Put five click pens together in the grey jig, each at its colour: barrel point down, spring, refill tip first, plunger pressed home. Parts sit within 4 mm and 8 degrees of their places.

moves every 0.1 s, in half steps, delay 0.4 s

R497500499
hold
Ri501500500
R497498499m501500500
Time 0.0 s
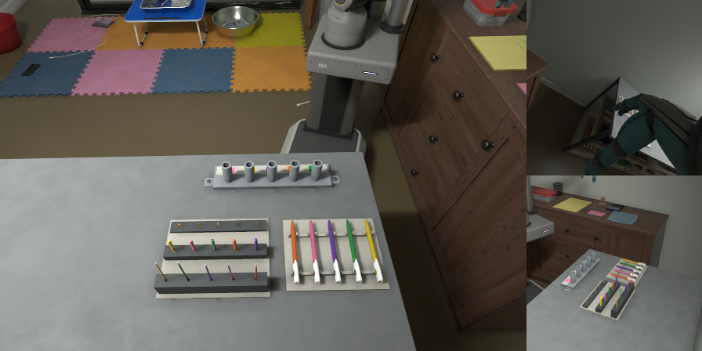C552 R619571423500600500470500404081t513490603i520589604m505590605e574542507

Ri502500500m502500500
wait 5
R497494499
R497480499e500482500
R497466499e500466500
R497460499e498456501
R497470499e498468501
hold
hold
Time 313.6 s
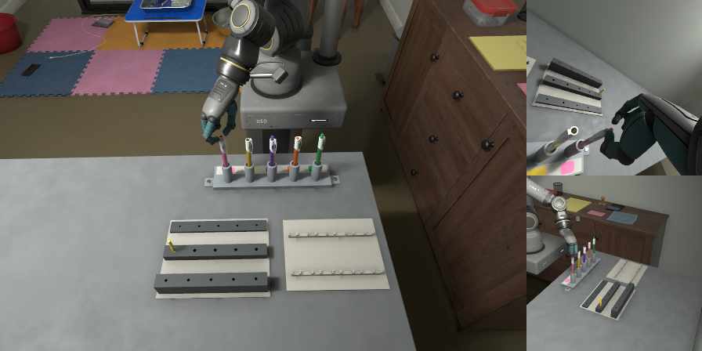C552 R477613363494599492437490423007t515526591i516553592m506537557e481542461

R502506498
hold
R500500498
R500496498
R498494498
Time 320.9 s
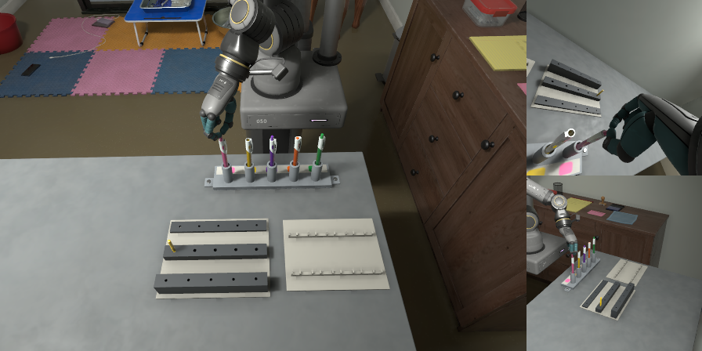C552 R477611363494599492437490423000t514531591i516544592m506538553e480543462

R500506500
R500510498
R500510498
R500508498
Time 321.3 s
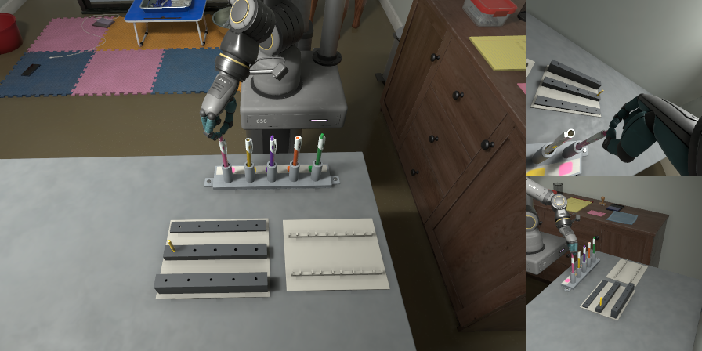C552 R477611363494599492437490423000t514531591i516544592m506538553e480543462

R500506498t503512493i502488491
Rt501504498i501496497
Rt500499500i500501500
Rt500498500
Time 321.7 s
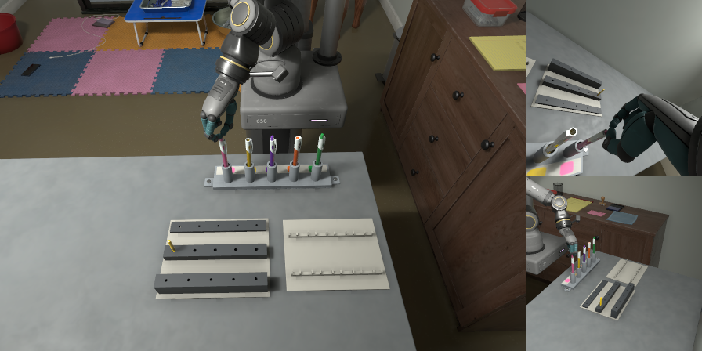C552 R477613363494599492437490423000t514531591i516544592m506538553e480543461

Rt500497500i500503500
Rt500497500i499504500
Rt500494500i499508500m500499504
Rt500497500m500498506
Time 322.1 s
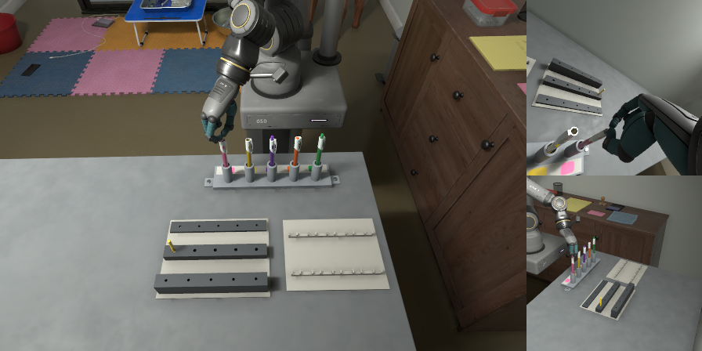C552 R477613363494599492437490423000t514531591i516545592m506538553e481542461

Rm500499507
Rm500500505
Rm500500504
hold
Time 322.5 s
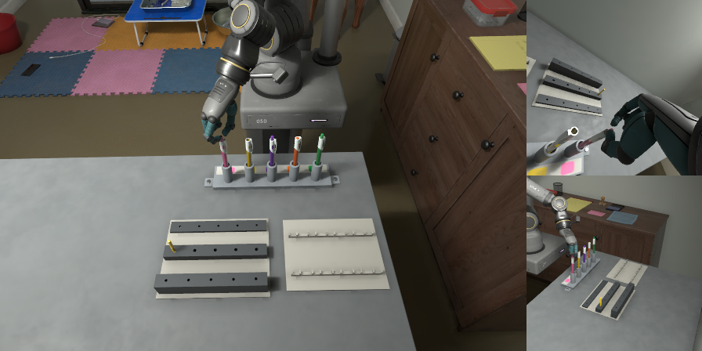C552 R477613363494599492437490423005t514526591i516550592m506537555e481542461

Ri500500499
R500504498
R500508498
R500506500
R500500500
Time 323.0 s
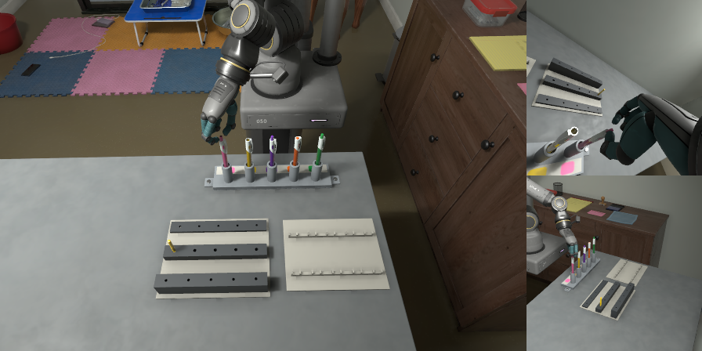C552 R477613363494599492437490423007t514525591i515553592m506536562e481542461

R498494498
R498494498
hold
hold
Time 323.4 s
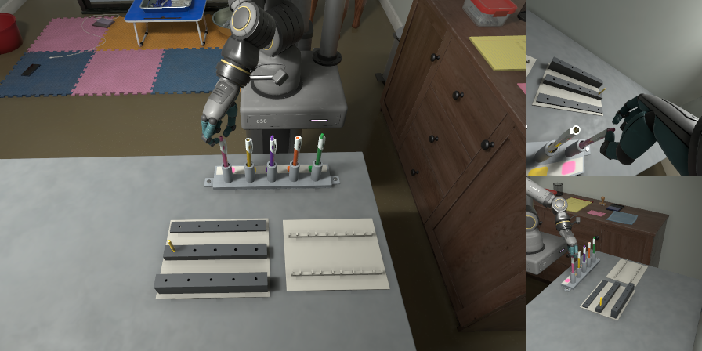C552 R477614363493599492437490423007t514525591i515553591m506536562e481542460

hold
Rt501504500i500495501
hold
Ri500495500
Rt500503500i501494500
Ri501494500
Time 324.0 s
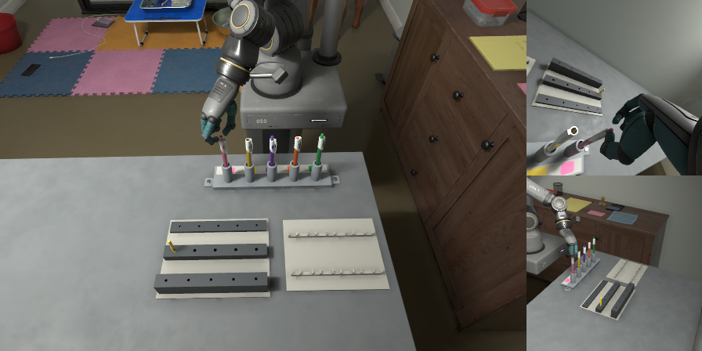C552 R477613363494599492437490423007t514525591i515553591m506536562e481542461

Rt500503500i501495500
Rt500503500i500497499
Rt500500499
Rt500503497i500496497m500500498
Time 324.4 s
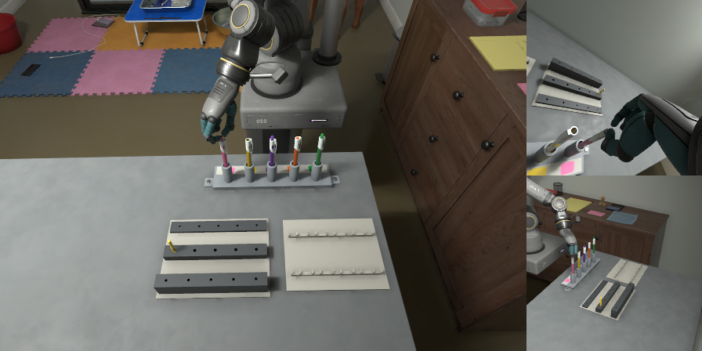C552 R477613363494599492437490423000t515529591i515548592m506536562e481542461

R500500498m500500497
hold
Ri501496498m500500497
Rt501504499m500500497
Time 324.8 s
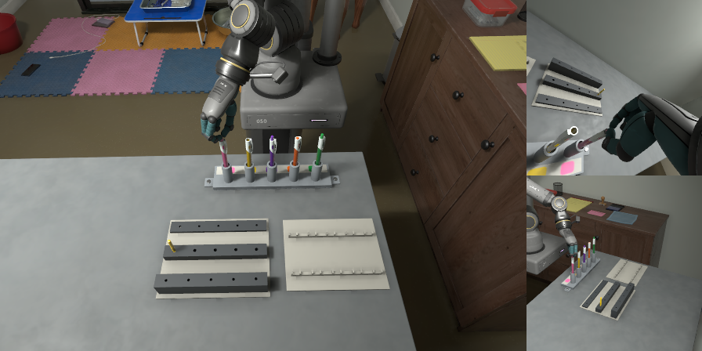C552 R477613363494599492437490423000t515530591i516544593m506536562e481542461

hold
hold
Rm500501499
Rt501506497i501494496
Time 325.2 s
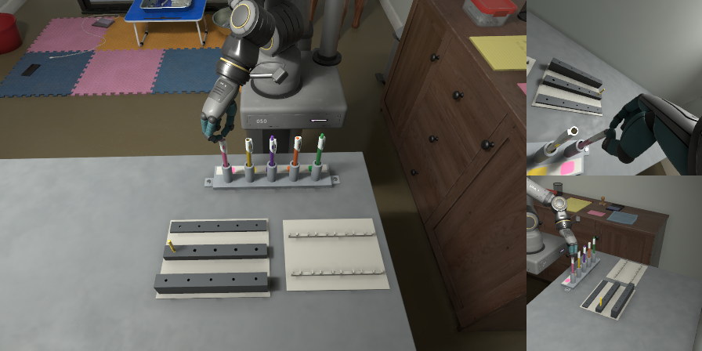C552 R477613363494599492437490423000t514530590i516544592m506536559e481542461

R500504498t501511494i502489493
R500506498t502516491i503485489m500500498
R500508500
R500508500m500500498
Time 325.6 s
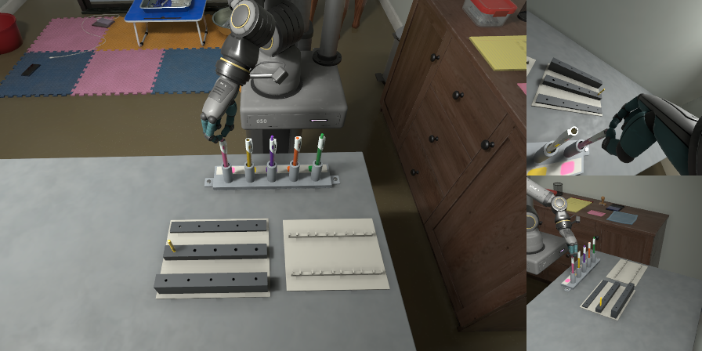C552 R477613363494599492437490423000t515530591i516544592m506536557e481542461

R500508498t502513492i502488491m500501498
R500508498i503487491
Rt503515491i503486490
R498506498t503516491i503485489e495502497
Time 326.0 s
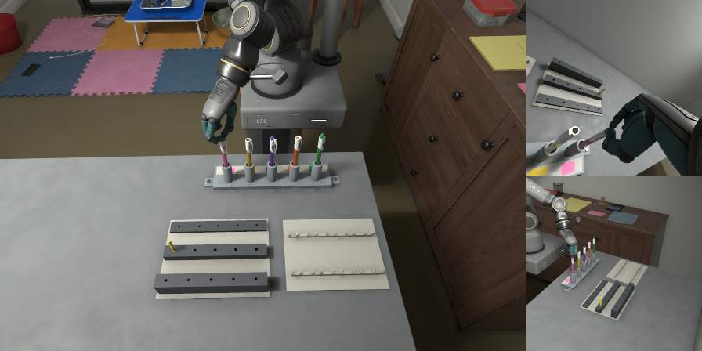C552 R477614363494599492437490423000t514530591i516544592m506537555e481542461

R498508498
R500508498
R500508498
R500510498
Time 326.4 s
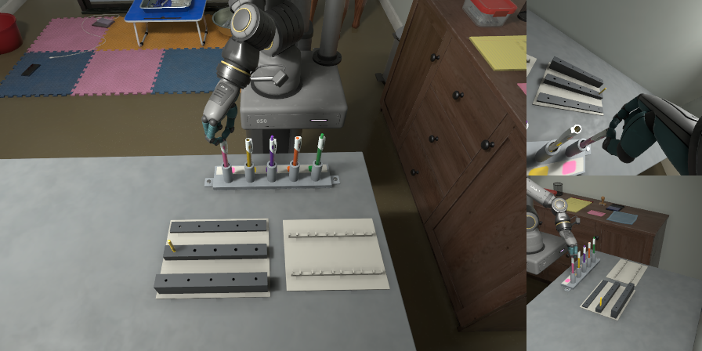C552 R477615363493599492437489423000t514530591i516544592m506538553e482542460

R500512498
R500514500
hold
R498516500
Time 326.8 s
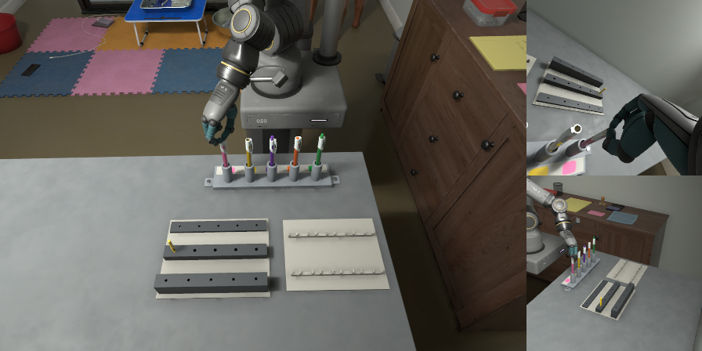C552 R477615363494599492437489423000t514530591i516544592m506538553e481542460

R498516498502500500500
hold
hold
hold
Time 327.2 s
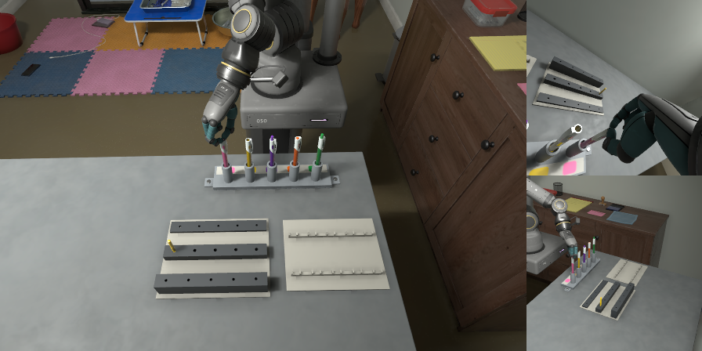C552 R477615363494599491437489423000t514530590i516544592m506538553e481542460

hold
R500506500
R500500500
R498498500
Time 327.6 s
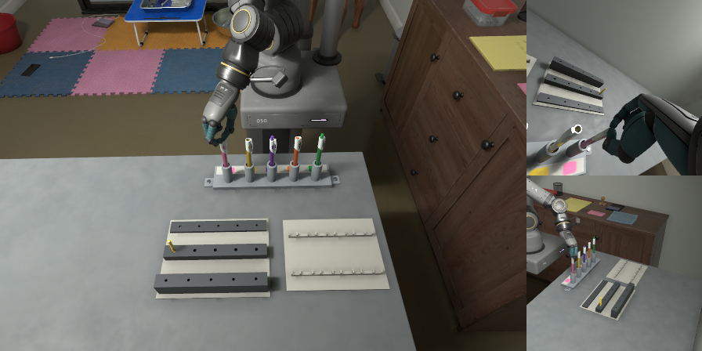C552 R477615363494599491437490423000t514530590i516544592m506538553e481542460

R498496498
hold
R500500498
hold
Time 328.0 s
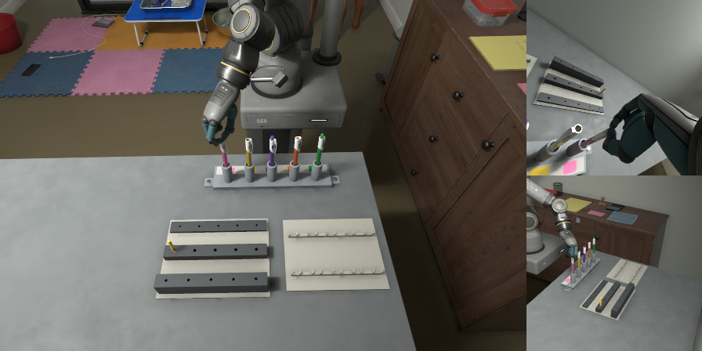C552 R477615363494599492437490423000t514530590i516544592m506538553e481542460

hold
R500498498
R500496498
R500494498
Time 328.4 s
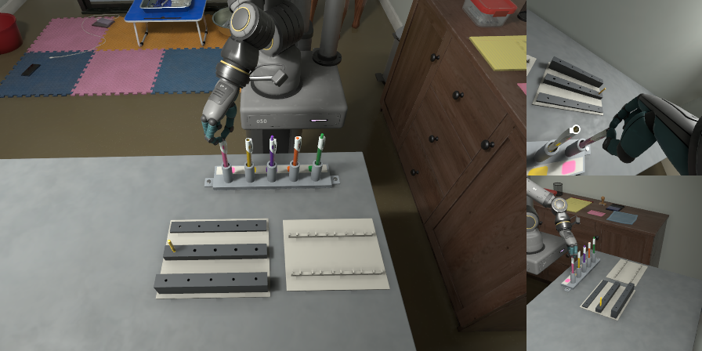C552 R477615363494599492437490423000t514530591i516544592m506538553e481542460

R500494498
R500492498t502512493i502488491m500500499
R500492498t502508496i502492495
R500490498
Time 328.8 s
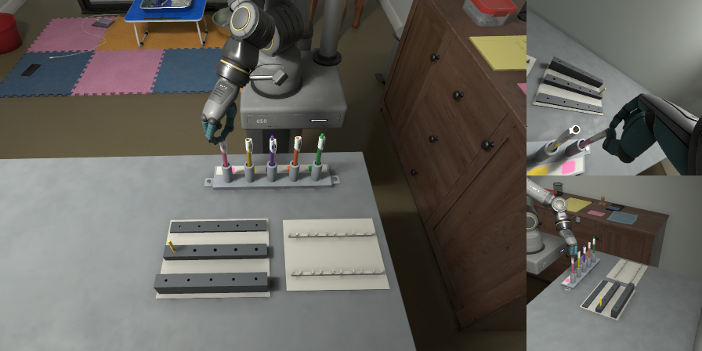C552 R477614363494599492437490423000t514530591i516544592m506538553e481542460

R500490500
hold
hold
hold
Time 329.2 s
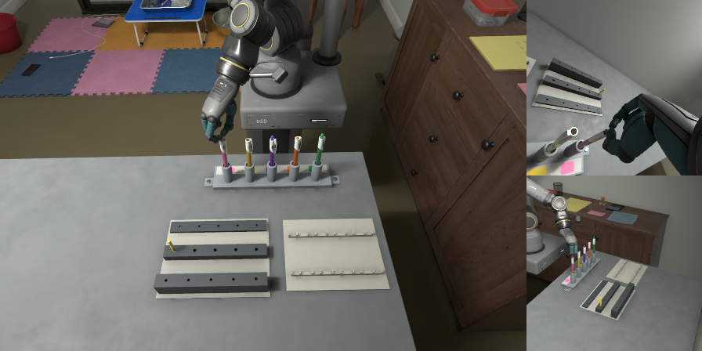C552 R477613363494599492437490423000t514530591i516544592m506538552e481542461

hold
R500506498
R500510498
R500510498
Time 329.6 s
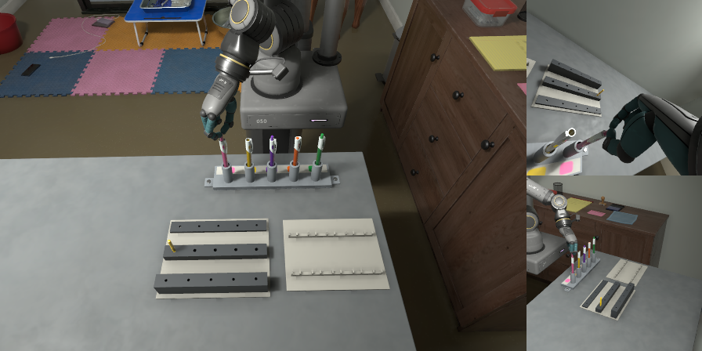C552 R477611363494599492437490423000t514530591i516544593m506538552e480543462

R500506498t501506497i501494496
Rt500502499i500498499
Rt500499500i500501500
Rt500498500
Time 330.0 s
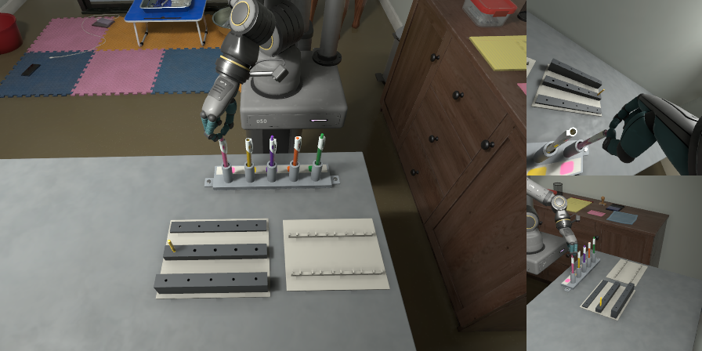C552 R477613363494599492437490423000t514530591i516544593m506538552e480543461

Rt500497500i500502500
Rt500497500i499504500m500500501
Rt500494500i499509500m500499504
Rt501497500i499507499m500499505
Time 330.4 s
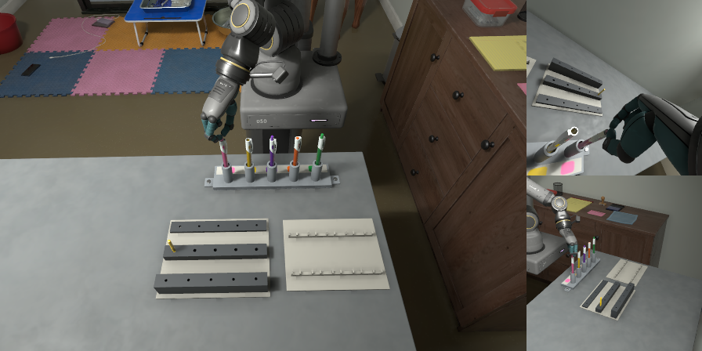C552 R477613363494599492437490423000t514530591i516544593m506538552e481542461

Rt501499500m500500505
Rm499500505
Rm499500505
hold
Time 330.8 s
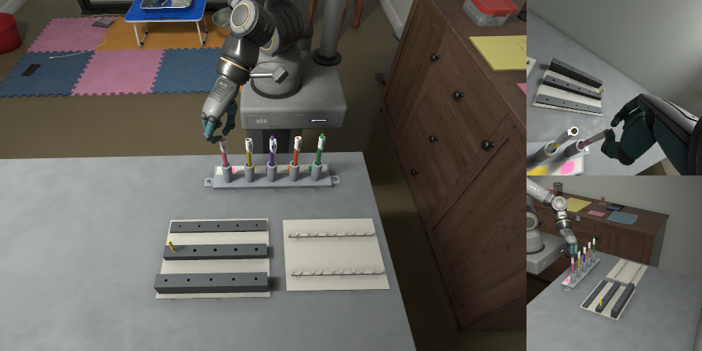C552 R477613363494599492437490423006t514526591i515550593m506537554e481542461

Rm500500502
R498504498m500500501
R498508498m500500501
hold
